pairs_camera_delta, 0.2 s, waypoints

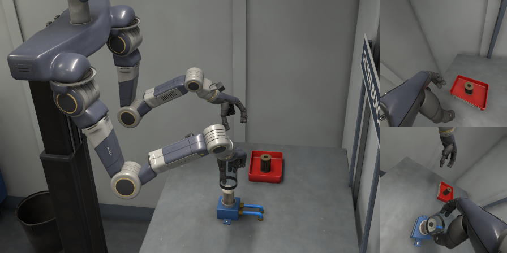R 125 156 1642, 6 85 52, 46 -48 75, 50, tips 15 14 124, 24 79 125, 6 79 125, -10 43 56, -22 42 51. L 169 -13 1887, 27 93 23, -78 36 -51, 65, tips 15 -7 125, 24 -86 126, 6 -87 126, -10 -41 65, -22 -39 60. Base. Camera 2014, -5 -85 -52

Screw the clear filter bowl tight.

R: position x=+1 y=+5 z=+10 rotation rx=+0.1 ry=+0.1 rz=-0.2 grip=-15 thumb thumb_x=+2 thumb_y=+28 thumb_z=-6 index index_x=-2 index_y=-13 index_z=-2 middle middle_x=+0 middle_y=-13 middle_z=-3 ring ring_x=+0 ring_y=+0 ring_z=+0 little little_x=+0 little_y=+0 little_z=+0 | L: position x=-1 y=+0 z=+0 grip=+1 thumb thumb_x=+0 thumb_y=+0 thumb_z=+0 index index_x=+0 index_y=+0 index_z=+0 middle middle_x=+0 middle_y=+0 middle_z=+0 ring ring_x=+0 ring_y=+0 ring_z=+0 little little_x=+0 little_y=+0 little_z=+0 | base forward=+0 left=+0 turn_left=+0.0
